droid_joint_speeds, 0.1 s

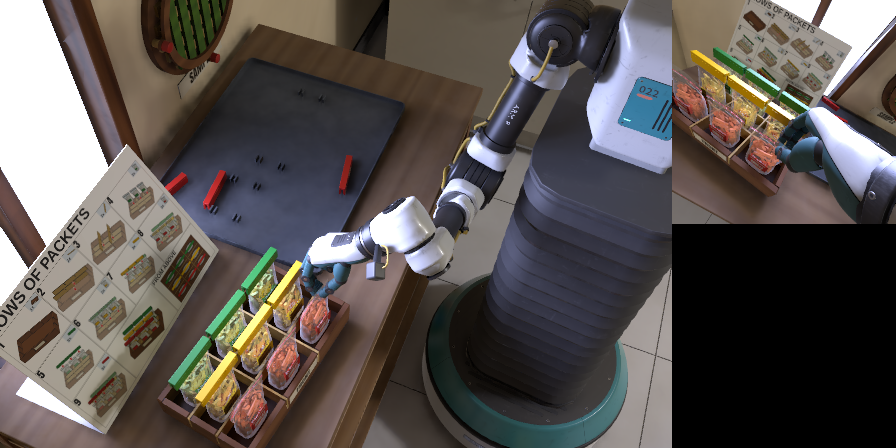R joints 15 11 105 -28 -95 76, 470 -391 939, 27 -4 -96, 16 -98 9, 0, tips 17 45 123, 21 58 123, 5 55 120, -10 40 66, -22 39 59. Torso joints 380. Base. Camera 1025 -75 2044, -51 -27 -82, -47 88 0

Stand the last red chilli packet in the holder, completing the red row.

[-0.01, 0.00, -0.02, 0.00, 0.02, 0.01, 1.00, 0.000, 0.000, 0.000, 0.000, 0.000, 0.000, 0.000, 0.000, 0.000, 0.000, 0.000, 0.000, 0.000, 0.000, 0.000, 0.000, 0.000, 0.000, 0.00]
